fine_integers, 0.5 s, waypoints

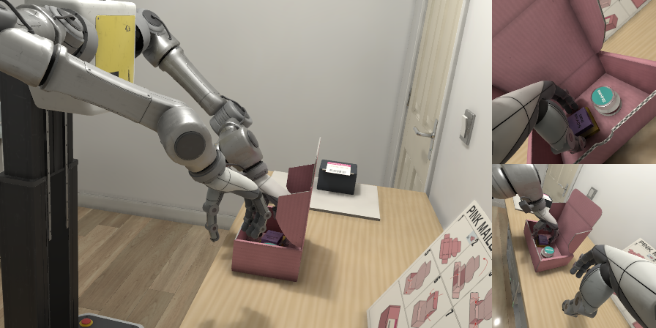R 560 -391 153, -1 9 -100, 74 67 5, 54, tips 13 16 134, 24 86 136, 7 87 136, -12 87 131. L 605 -122 31, 0 0 -100, -100 10 0, 56, tips 13 -15 134, 26 -87 136, 7 -87 135, -11 -44 71. Base. Camera 753 -1254 559, -19 94 -30, 97 23 9
55992,-39144,15293,-12583,-28282,-1200,5435,1284,1562,13402,2442,8580,13583,659,8655,13572,-1173,8690,13137,60506,-12161,3137,-21104,23214,-12,5597,1270,-1471,13396,2604,-8665,13583,706,-8712,13505,-1072,-4366,7059,0,0,0

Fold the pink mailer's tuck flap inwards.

58521,-37115,19735,-14649,-27728,-1093,3131,1519,2777,13404,2440,7283,13487,657,7392,13474,-1172,7449,13142,58961,-11998,9792,-19854,24289,-8,5047,1302,-1818,13399,2554,-8315,13533,706,-8412,13505,-1071,-4360,7099,-5,-1,-3
